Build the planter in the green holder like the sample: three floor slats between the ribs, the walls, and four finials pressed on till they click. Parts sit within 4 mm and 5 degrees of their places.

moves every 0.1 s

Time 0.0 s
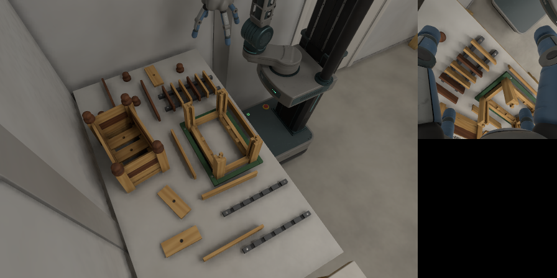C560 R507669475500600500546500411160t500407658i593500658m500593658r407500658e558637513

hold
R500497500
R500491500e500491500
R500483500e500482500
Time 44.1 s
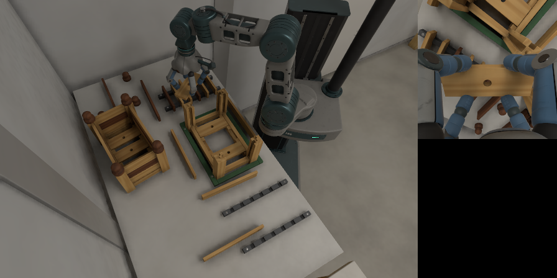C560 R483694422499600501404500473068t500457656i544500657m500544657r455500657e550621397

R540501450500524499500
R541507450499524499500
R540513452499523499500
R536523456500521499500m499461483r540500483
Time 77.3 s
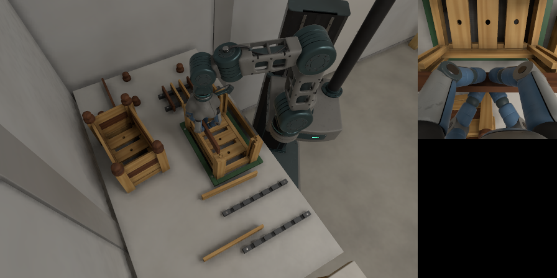C560 R495696379500600500470500405012t500484656i516500656m500515656r485500657e566619385

R500506499i466498476r535498475
R500509500500499500500i466498476r535498475
R500510500i466498476r535498475
R500507500i466498476r535498475
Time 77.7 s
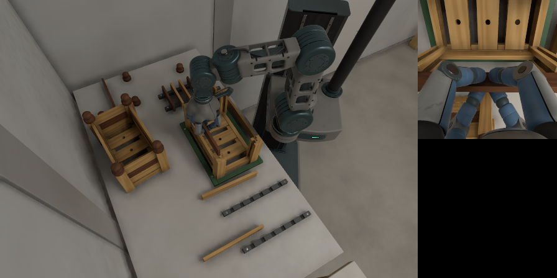C560 R495700379500600500471500404012t500484656i516500656m500515656r485500657e566620385

Ri466498476r535498475
Ri466498476r535498475
Ri466498476r535498475
Ri466498476r535498475
R500501500i466498476r535498475
R500508500i466498476r535498475
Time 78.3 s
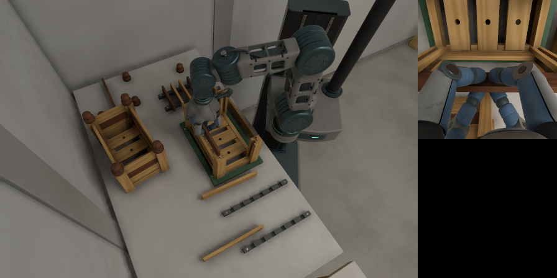C560 R495700379500600500471500404012t500484656i516500656m500515656r485500657e566620385

R501516500i466498476r535498475
R500523500i466498476r535498475
R500527500i466498476r535498475
R500528500i466498476r535498475
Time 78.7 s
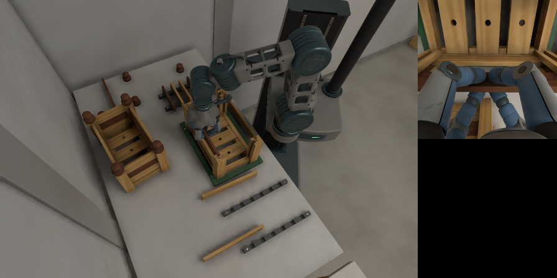C560 R495710379500600500471500404012t500484656i516500656m500515656r485500657e563620385

R500526500i466498476r535498475
R500520500i466498476r535498475
R501513500t500518490i473498483m500474483r528498482
R501506500t500506497i490499495m500491495r510499495
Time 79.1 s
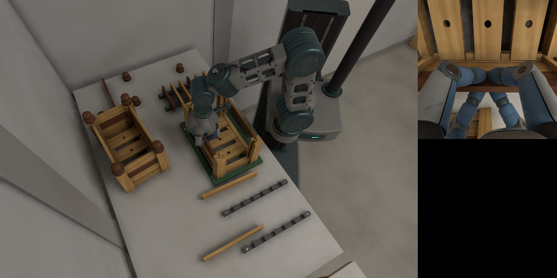C560 R495718379500600500471500404013t500484656i516500656m500515656r485500657e559621384

Rt500499500i501500500m500501500r499500500
R500501500t500497500i503500500m500503500r497500500
Rt500495500i505500500m500505500r495500500
Rt500490500i510500500m500510500r489500500
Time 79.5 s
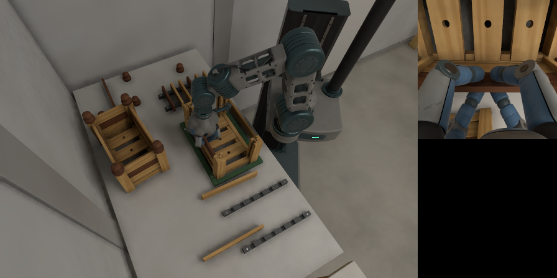C560 R495719379500600500471500404018t500481657i519500657m500518657r482500657e559621384

Rt500489500i510500500m500511500r488500499
Rt500494501i506500501m500507501r493500500
Rt500499500m500502500r498500500
Rt500502500
Ri499500500m500499500
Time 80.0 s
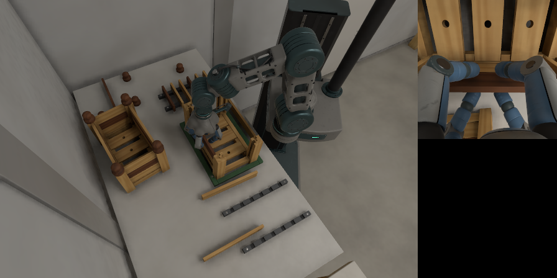C560 R495719379500600500471500404037t500472657i528500658m500528657r472500657e559621384

hold
hold
R500491500
R500480499
R501468496500502500500
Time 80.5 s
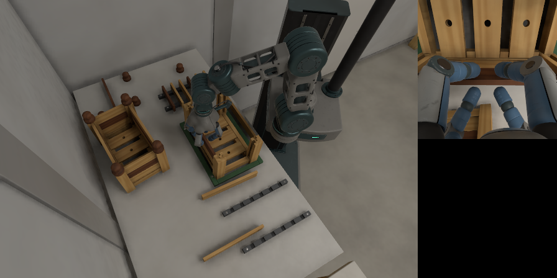C560 R495715379500600500471500404036t500473657i528500658m500527657r472500657e561620384

R503462490500505500500
R506460476500512500500
R509462461500519499500
R512473448500524499500
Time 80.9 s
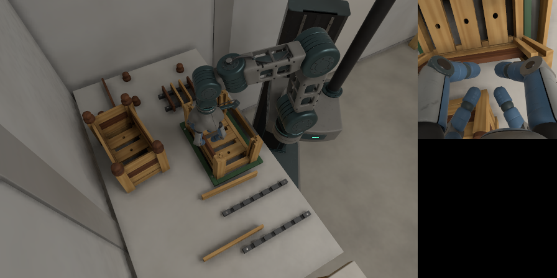C560 R498697367500600501452500413036t500473657i528500658m500527657r472500657e568620383

R513485442500528500500
R514495439500529500500
R515501438499529500500
R514506439499529500500
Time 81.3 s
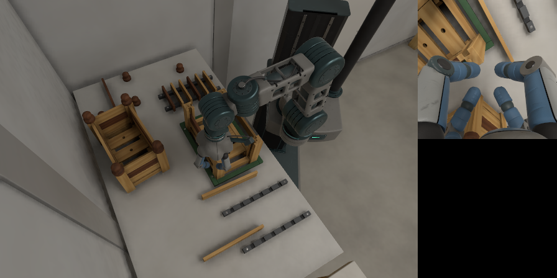C560 R504695344500600501423501436036t500473657i528500658m500527657r472500657e568621376

R514510439499529500500
R514514440499529500500
R514518440499528500500
R513521441499528500500
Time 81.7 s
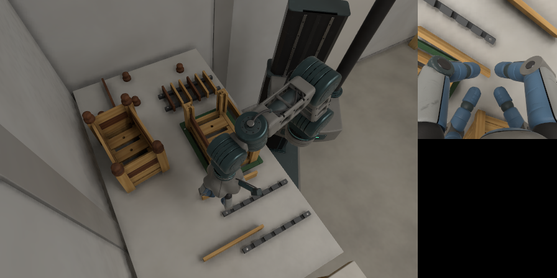C560 R511701316501600502402501479036t500473657i528500658m500527657r472500657e565625364

R513524443499527500500
R513528445499526501500
R512532448499525501500
R510537454499522501500
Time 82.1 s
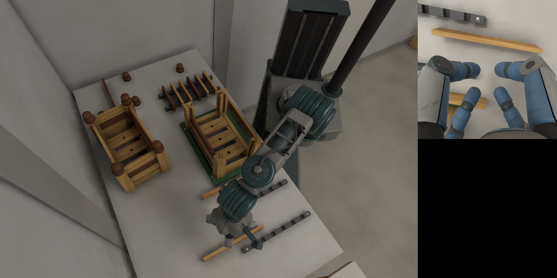C560 R517713293500600502401500517036t500473657i528500658m500527657r472500657e562634349

R508539464498517500500
R505534479498510500500
R501526492
R499514499499501501500
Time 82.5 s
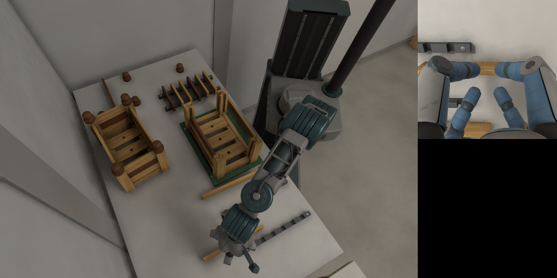C560 R519726286501600501404500529036t500473657i528500658m500527657r472500657e560642341

R499505500
hold
hold
hold
R500507502
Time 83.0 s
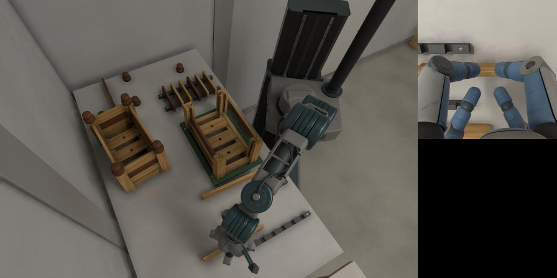C560 R519727286500600500404500529036t500473657i528500658m500527657r472500657e560642341

R501514503
R501517503
R501517501
R500517500e501509496
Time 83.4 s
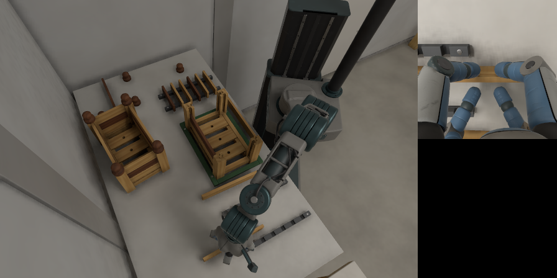C560 R519733287500600500404500529036t500473657i528500658m500527657r472500657e560643340

R500515500e500508496
R501508500
R501503500
hold
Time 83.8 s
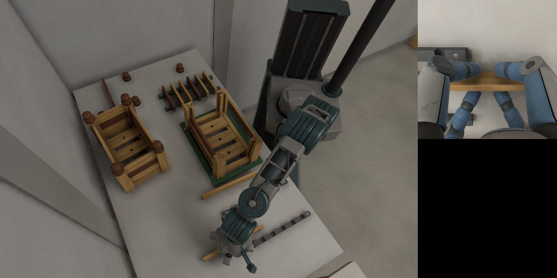C560 R519737287500600500404500529036t500473657i528500658m500527657r472500657e560645339

Rt500504500i494500499m500496500r504500500
Ri494500499
Ri495500500m500496500r505500500
Rt500504500i496500500m500496500r505500500
